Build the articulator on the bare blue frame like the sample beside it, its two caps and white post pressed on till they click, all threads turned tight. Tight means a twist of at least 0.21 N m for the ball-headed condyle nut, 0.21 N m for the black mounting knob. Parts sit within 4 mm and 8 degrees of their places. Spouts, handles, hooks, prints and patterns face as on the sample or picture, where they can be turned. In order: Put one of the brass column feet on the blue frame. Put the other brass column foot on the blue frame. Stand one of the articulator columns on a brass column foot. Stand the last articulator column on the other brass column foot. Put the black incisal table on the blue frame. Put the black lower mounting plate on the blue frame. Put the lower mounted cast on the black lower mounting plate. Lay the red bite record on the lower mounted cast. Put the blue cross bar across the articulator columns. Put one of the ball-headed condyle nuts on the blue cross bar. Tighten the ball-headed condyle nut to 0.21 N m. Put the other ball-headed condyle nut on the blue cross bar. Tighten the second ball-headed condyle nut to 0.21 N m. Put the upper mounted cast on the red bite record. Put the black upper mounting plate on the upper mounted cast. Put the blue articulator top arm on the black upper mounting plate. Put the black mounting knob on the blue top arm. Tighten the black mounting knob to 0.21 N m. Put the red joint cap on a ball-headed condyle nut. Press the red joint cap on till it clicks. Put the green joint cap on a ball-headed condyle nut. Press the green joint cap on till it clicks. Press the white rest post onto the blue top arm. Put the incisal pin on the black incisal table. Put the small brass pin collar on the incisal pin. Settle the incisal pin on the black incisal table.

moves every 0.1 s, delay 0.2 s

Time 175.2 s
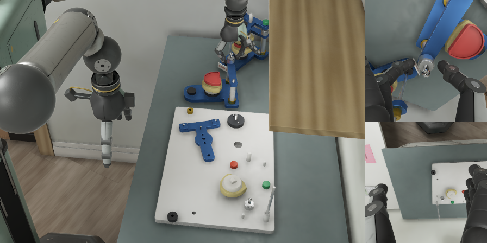C544 R461711456500600500510500600126t500425645i523574647m500574647r477574647e441620386 L544773612499600500418499443037t500528645i523402633m500474646r477397629e476678592

hold
Li500496496
L496498498i500497497
hold
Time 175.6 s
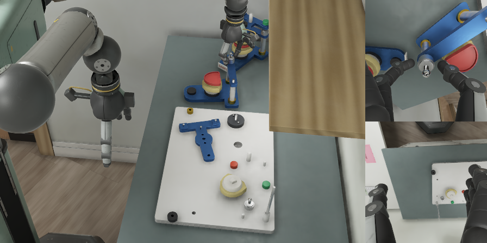C544 R461711456500600500510500600126t500425645i523574647m500574647r477574647e441620386 L544773612499600499434499425037t500528645i523400632m500474646r477397629e477679590

hold
L496499499501500499500t500497500m500503500
Lt500496500m500504500
Lt500496500m500504500
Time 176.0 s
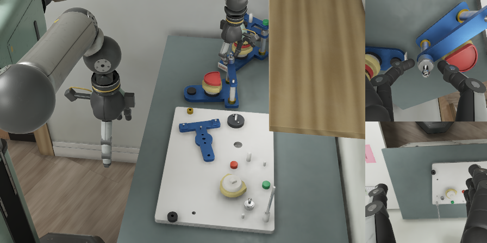C544 R461711456500600500510500600126t500425645i523574647m500574647r477574647e441620386 L544772612499600499434499425037t500528645i523398629m500474646r477397629e476679592

Lt500496500m500504500
Lt500496500m500504500
Lt500496500m500504500
Lt500496500m500499500
L497498499500503499500t500499500m500504499
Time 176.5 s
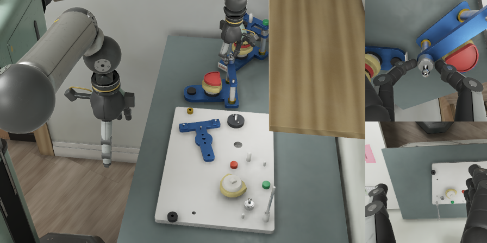C544 R461711456500600500510500600126t500425645i523574647m500574647r477574647e441620386 L544773612500600500434500425026t500522645i523398629m500479647r477397629e476679593

L497498499500519500500t500493498i500504503m500514496r500504503
L497499499500536500500t500487495i500506505m500523491r500506505
L498499498500548500500t500485494i500506505m500524490r500506505e501493500
L497498499499555500500t500485494i500506505m500523490r500506505
